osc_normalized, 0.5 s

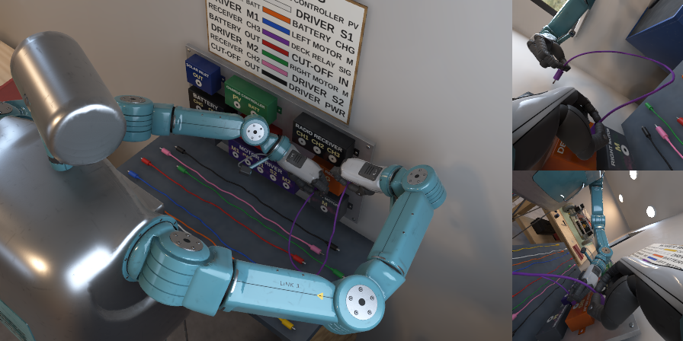R 507 -271 292, 27 40 -88, -15 92 37, 0, tips 17 36 106, 19 54 108, 6 44 67. L 531 -188 174, 27 -32 -91, -5 94 -34, 0, tips 18 -36 106, 19 -53 108, 7 -44 67. Base. Camera -295 -671 1308, 52 42 -74, 64 -77 0

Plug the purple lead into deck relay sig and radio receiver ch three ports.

[0.000, 0.000, 0.000, 0.000, 0.000, 0.000, 1.00, 0.000, 0.000, 0.000, 0.000, 0.000, 0.000, 0.000, 0.000, 0.000, 0.063, 0.002, -0.015, 0.001, -0.058, 0.015, 0.99, 0.000, 0.000, 0.000, 0.000, 0.000, 0.000, 0.000, -0.006, -0.004, 0.000, 0.000, 0.000]
